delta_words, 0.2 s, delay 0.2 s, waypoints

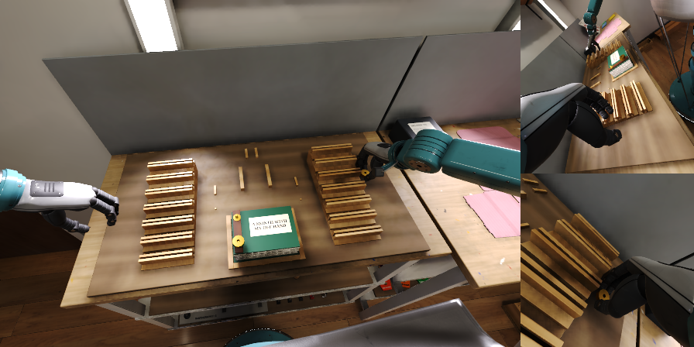R 303 538 426, 0 100 0, -13 0 99, 18, tips 16 29 124, 24 61 125, 7 63 126. L -331 439 217, 0 100 0, -89 0 -46, 33, tips 15 -23 124, 24 -71 125, 7 -70 126. Base. Head -12 52. Camera 1383, 0 79 62, 100 0 0

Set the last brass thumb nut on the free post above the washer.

R left 19 up 80 near 7 tipaway 0 close 15t501510497i499495498m500493498 L right 0 open 1t500501500i500500500m500500500 B500500500 E499500
